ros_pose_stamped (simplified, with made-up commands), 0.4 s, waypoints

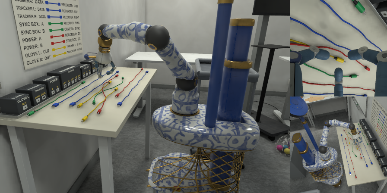R 526 -16 861, 23 -26 -94, 4 -96 27, 40, tips 0 -28 133, 24 14 133, -24 14 133. Base. Camera 74 1070 1156, 18 -92 -35, -98 -19 1
pose: {position: {x: 0.5259, y: -0.0158, z: 0.8614}, orientation: {x: 0.984, y: 0.034, z: 0.111, w: 0.134}}
gripper: {position: 0.0399}
thumb: {thumb_x: 0.0000, thumb_y: -0.0280, thumb_z: 0.1328}
index: {index_x: 0.0241, index_y: 0.0140, index_z: 0.1326}
middle: {middle_x: -0.0242, middle_y: 0.0140, middle_z: 0.1326}
base: {forward: 0.0000, left: 0.0000, turn_left: 0.000}

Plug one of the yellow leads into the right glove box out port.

pose: {position: {x: 0.5180, y: -0.0156, z: 0.8551}, orientation: {x: 0.972, y: -0.113, z: 0.129, w: 0.159}}
gripper: {position: 0.0397}
thumb: {thumb_x: 0.0000, thumb_y: -0.0285, thumb_z: 0.1328}
index: {index_x: 0.0235, index_y: 0.0134, index_z: 0.1325}
middle: {middle_x: -0.0247, middle_y: 0.0136, middle_z: 0.1326}
base: {forward: 0.0000, left: -0.0001, turn_left: 0.000}
